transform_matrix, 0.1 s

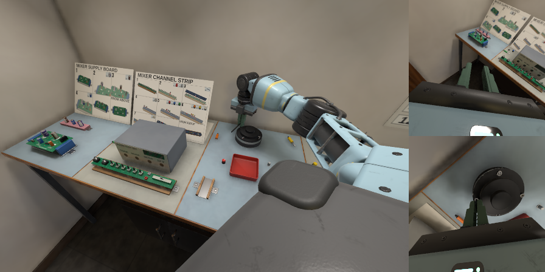R 526 -605 80, -1 0 -100, -98 -19 1, 4. L 551 350 263, 85 -34 -41, -37 -93 0, 25. Base. Head -40 40. Camera 154 -55 533, 59 -49 -64, -64 -76 0
right matrix: 0.194 -0.981 -0.010 0.526 -0.981 -0.194 0.000 -0.605 -0.002 0.010 -1.000 0.080; gripper: 0.004
left matrix: 0.382 -0.371 0.847 0.551 -0.157 -0.929 -0.336 0.350 0.911 -0.005 -0.413 0.263; gripper: 0.025
base: 0.000 0.000 0.000
head: -0.700 0.696

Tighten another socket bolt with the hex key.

right matrix: -0.264 -0.965 -0.013 0.527 -0.965 0.264 -0.005 -0.605 0.008 0.011 -1.000 0.080; gripper: 0.000
left matrix: 0.382 -0.371 0.846 0.551 -0.157 -0.929 -0.336 0.350 0.911 -0.004 -0.413 0.263
head: -0.697 0.697
